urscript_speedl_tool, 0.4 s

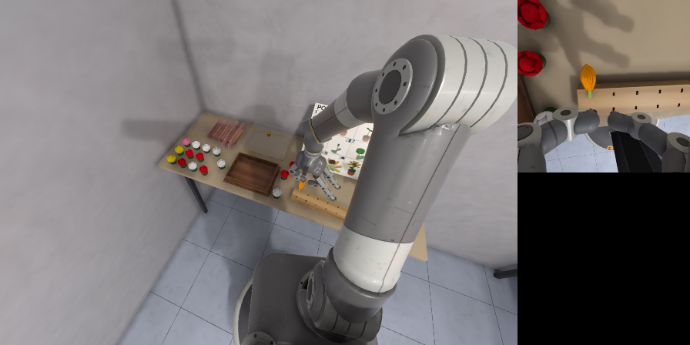R 203 700 458, 7 100 -5, 86 -8 -50, 8, tips 0 -17 158, 30 119 162, 0 15 160, -30 120 161. Base. Camera 812, 0 81 59, 100 0 0

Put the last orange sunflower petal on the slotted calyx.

speedl(in_tool([-0.013, -0.043, 0.077, 0.02, 0.02, -0.17]), a=5)
rq_move(241)
set_thumb([0.000, 0.000, 0.000])
set_index([0.000, -0.004, 0.003])
set_middle([0.000, 0.000, 0.000])
set_ring([0.000, 0.000, 0.000])
set_base([0.000, 0.000, 0.000])
